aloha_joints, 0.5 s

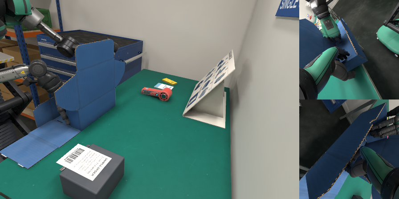R joints 47 15 -55 88 33 -73 -43, 530 2 822, 41 -35 -84, 11 94 -34, 9, tips 17 34 123, 21 48 125, 11 68 126, -12 47 122, -28 49 110. L joints 38 32 -20 84 68 -94 -71, 509 217 855, 6 9 -99, 0 100 9, 61, tips 15 -18 124, 21 -97 126, 4 -90 125, -12 -93 121, -27 -89 109. Torso joints 271. Base. Camera 981 -408 1244, -28 83 -48, 92 37 9
[0.659, 0.551, -0.349, 1.469, 1.195, -1.633, -1.248, 0.63, 0.015, -0.018, 0.124, 0.021, -0.097, 0.126, 0.004, -0.090, 0.125, -0.012, -0.093, 0.121, -0.027, -0.089, 0.109, 0.815, 0.264, -0.959, 1.539, 0.573, -1.281, -0.749, 0.09, 0.017, 0.034, 0.123, 0.021, 0.048, 0.125, 0.011, 0.068, 0.126, -0.012, 0.047, 0.122, -0.028, 0.049, 0.110, 0.271, 0.000, 0.000, 0.000]

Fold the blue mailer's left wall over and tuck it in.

[0.565, 0.558, -0.328, 1.548, 1.140, -1.451, -1.341, 0.56, 0.015, -0.021, 0.124, 0.021, -0.095, 0.126, 0.004, -0.084, 0.125, -0.012, -0.092, 0.121, -0.027, -0.090, 0.109, 0.816, 0.257, -0.970, 1.508, 0.566, -1.286, -0.752, 0.00, 0.020, 0.060, 0.112, 0.019, 0.030, 0.116, 0.014, 0.082, 0.130, -0.012, 0.047, 0.122, -0.028, 0.049, 0.110, 0.270, 0.000, 0.000, 0.000]
